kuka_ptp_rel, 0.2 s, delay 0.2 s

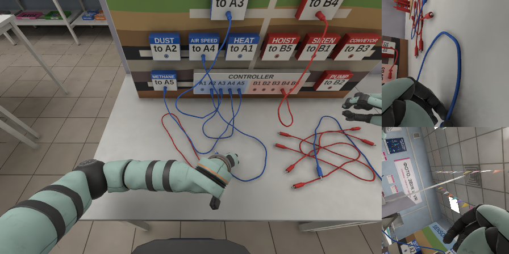R joints 29 122 -50 117 24 79 1, 412 -309 259, 54 68 -50, -4 61 79, 7, tips 15 26 90, 15 54 91, 5 36 62. L joints 59 15 -70 110 39 -99 49, 417 -100 0, 46 21 -86, -41 91 0, 0, tips 14 -32 90, 16 -47 91, 6 -36 61. Torso joints 179. Base. Head 0 41. Camera 183 -2 507, 60 0 -80, 0 -100 0

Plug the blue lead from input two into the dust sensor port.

R: PTP_REL {A1 0.02, A2 0.12, A3 -0.08, A4 0.07, A5 0.02, A6 0.12, A7 -0.13}
R: GRIP(6.6)
L: PTP_REL {A1 1.01, A2 -0.31, A3 1.88, A4 1.80, A5 3.12, A6 -3.57, A7 0.60}
L: SET_middle({middle_x 0.0, middle_y 0.0, middle_z -1.3})
